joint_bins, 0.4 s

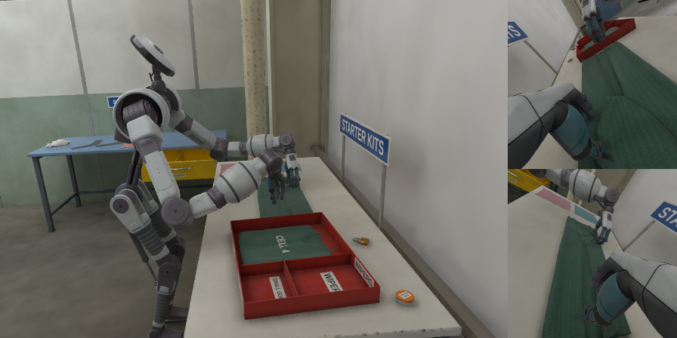R joints 39 34 -13 107 66 -86 -37, 637 -224 903, 0 2 -100, 44 90 2, 40, tips 21 28 153, 30 88 155, 6 88 154. L joints 57 27 -30 77 72 -80 -58, 764 170 835, 0 -2 -100, -21 98 -2, 58, tips 21 -19 153, 30 -97 155, 6 -97 154. Torso joints 510. Base. Camera 495 -1812 1539, 2 96 -29, 100 -4 -4

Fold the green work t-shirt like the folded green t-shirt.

129 131 125 126 142 122 105 85 128 128 128 128 128 128 128 128 128 140 121 126 115 126 126 127 124 128 127 128 128 128 128 128 129 128 128 128 128 128
